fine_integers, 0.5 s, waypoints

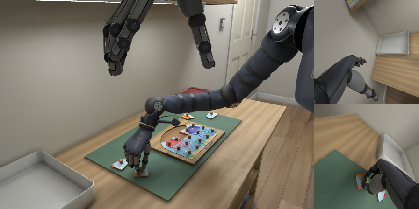R 532 -245 33, 0 0 -100, 70 72 0, 3, tips 15 32 125, 16 58 126, 6 44 74, -10 40 66, -22 39 60. L 507 138 483, 0 0 -100, -100 0 0, 96, tips 15 12 123, 21 -106 124, 4 -106 125, -13 -107 122, -28 -104 102. Base. Camera 549 435 543, -10 -92 -37, -99 12 -1
53226,-24457,3265,-11837,-29085,17,346,1527,3223,12452,1620,5777,12616,649,4360,7437,-985,3997,6628,-2157,3930,5965,50693,13779,48295,22213,-22210,-8,9600,1511,1202,12308,2105,-10568,12422,400,-10623,12529,-1251,-10687,12155,-2812,-10440,10220,0,0,0

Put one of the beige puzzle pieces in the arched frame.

52669,-25103,5651,-11908,-29064,1,0,1577,3942,12251,1665,5218,12356,653,4375,6876,-978,3988,6061,-2095,3935,5511,50717,13768,48297,22213,-22210,-8,9600,1511,1202,12308,2105,-10568,12422,400,-10623,12529,-1251,-10687,12155,-2812,-10440,10220,9,-15,2
